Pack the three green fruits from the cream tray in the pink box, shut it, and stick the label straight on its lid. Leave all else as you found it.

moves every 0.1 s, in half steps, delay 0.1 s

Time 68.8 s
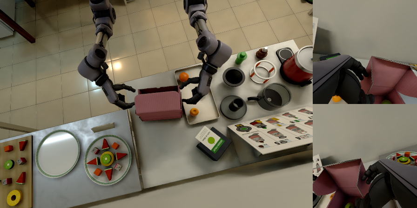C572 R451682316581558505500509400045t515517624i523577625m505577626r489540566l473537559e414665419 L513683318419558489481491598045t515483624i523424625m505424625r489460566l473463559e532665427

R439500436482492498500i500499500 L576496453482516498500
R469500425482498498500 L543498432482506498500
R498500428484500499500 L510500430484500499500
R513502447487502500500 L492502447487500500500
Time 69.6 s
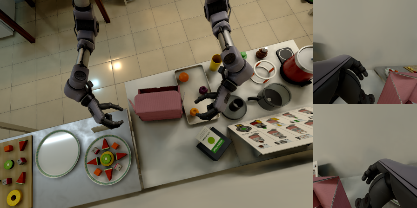C572 R440682296582557500506491401045t515517624i523576625m505577626r489540566l473537559e401660402 L526682302418557490494509599045t515483624i523424625m505424625r489460566l473463559e550660412

R506500500 L496500501
R526500504 L477500501
R548500507 L454500500
R559500513 L442500504
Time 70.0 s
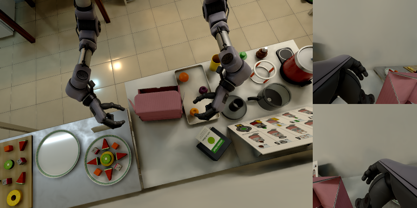C572 R443682296582557500506491401045t515517624i523576625m505577626r489540566l473537559e403661402 L523682302418557490494509599045t515483624i523424625m505424625r489460566l473463559e549661412

R558498516 L443498509
R551498517 L448498511
R548500515 L453498508
R549498512 L451500507
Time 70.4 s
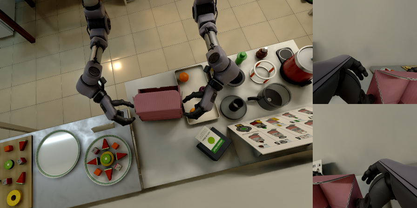C572 R454682299582557500506491401045t514517624i523576625m505577626r489540566l473537559e414663405 L512682303418557490493509599045t515483624i523424625m505424625r489460566l473463559e538663413

R544498512t501500500 L455500509
R527502519496500499500 L469502517496500499500t501500501
R510506528492500499500t502500500 L487504527492500499500
R499510542490500499500 L495508541487500500500
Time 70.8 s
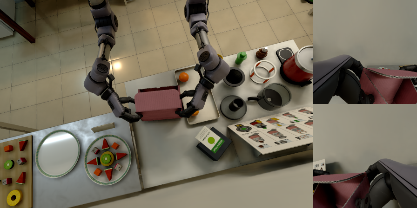C572 R461682302582557499506489401044t514517624i523576625m505577626r489540566l473537559e423664408 L504682305419557488493511599045t514483624i523424625m505424625r489460566l473463559e529664415

R499512548488500498500 L497512547487500500500
R499516550485500500500 L497516549485500500500t501501500
R497520549485500500500 L497520547485500500500
R499524544485500500500 L497524543485500500500i500501501
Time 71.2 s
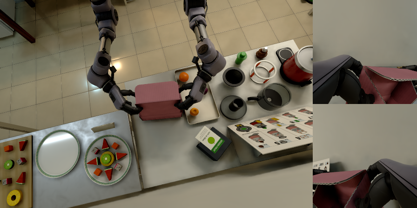C572 R461684312582557494506480402045t515517624i523577625m505577626r489540566l473537559e422665418 L504684315419556483494520598045t515483625i523423625m505423625r489460566l473463559e528665425

R498526537486500498500 L497526537485500500500t501500500
R498528531486500498500 L498530533485500500500
R499532529486500498500 L498532531487500500500
R500532527487500500500 L499532529487500500500i500500499
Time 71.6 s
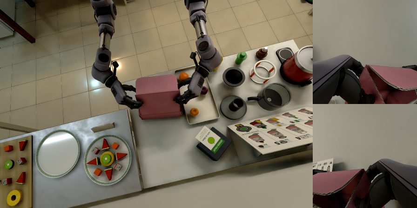C572 R461689319583555488506470405046t515517624i523577625m505578626r489540566l473537559e419665428 L503690322419555477494531595046t515483625i523423626m505422626r489460566l473463559e529665435

R498534527487500500500m500498499 L498534525490500499500t500500499
R498534525490500499500 L499534523490500499500m500503499
R500536521490500499500m500496499 L500536521490500499500m500504499
R499538516490500499500t501502500m500498499 L498538518489500501500m500502499
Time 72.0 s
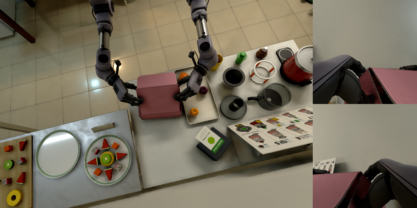C572 R460696323583553483506461408047t515516624i523577625m505579625r489540566l473537559e416664433 L503696326420553472494539592048t515485624i523423625m505421625r489460566l473463559e532664440

R500536515490500499500t501507500i500498500m500497500r500500499 L500538515492500499500t501493500i500503500m500504500r500500499
R499524510t501511499i500495500m500495500r500500497l500500498 L499526508494500500500t501487499i500505500m500506499r500500497l500500498
Rt501514498i500494499m500493499 Lt502483497i499507499m500509498
Rt501509499i500497500m500494499r500500497l500500497 L500504500t501489498i500504499m500508498r500500497l500500497
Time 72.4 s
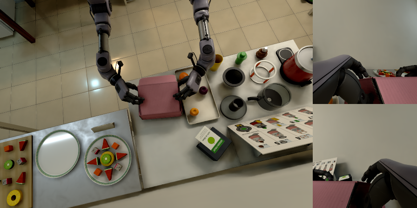C572 R460701326583552480506456411041t514520624i523573625m505579625r489540564l473537558e413664434 L503702329420551469494545589040t514479624i523427625m505421625r489460564l473463558e535664442

R501502498t501503499i500501500m500496499r500500497 Lt501497500i500499500m500505499r500500497
Rt501499500i500503500m500498499l500500498 Lt501503501m500503500l500500498
R499500502t501497500i500503500m500499500r500501498l500501498 L501500503t501503501m500502500
R492494506502500501500t501497500i500503500 L507492504504500499500t501500500i500501500m500501500r500500501l500499500
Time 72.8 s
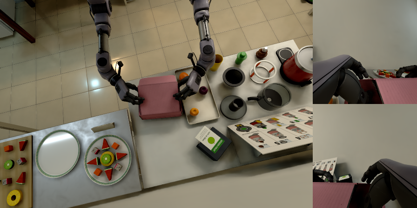C572 R460702326583552480506456410039t514522624i523573625m505578625r489540561l473538555e413664433 L503702329420551469494545589036t514475623i523427625m505422625r489460561l473463555e535664441

R485486508504500499500r500501501l500501500 L514486509506500500500t500498499i500502499m500500499l500500501
R480482502506500500500t501497501m500499500r500500502l500500502 L518480502506500500500t500499499m500500499
R477482493506500500500 L524480491506500502500i500499500m500499500
R463482484506500500500m500499500r500500502l500499502 L539478483506500502500t500501500
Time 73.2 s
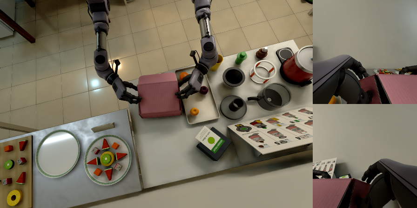C572 R457699326583552482506459409044t514519624i523576625m505579625r489541561l473538556e411664435 L506699329420552471494542591036t514475623i523429624m505420625r489460562l473463556e537664443

R448480479508500501500m500498500r500500502 L556478482508500501500t500503500i500497500m500497500
R439480480510500501500t501499500i500501501r500499504l500499503 L564480485511500499500t500510501i501492500m500494500r500500502l500500501
R443482473512500502500 L562478484510500501500t501512501i501491501r500500503l500500502
R477494446521500500500t500499500l500500502 L533472494t501510501i501493501r500500503l500500503
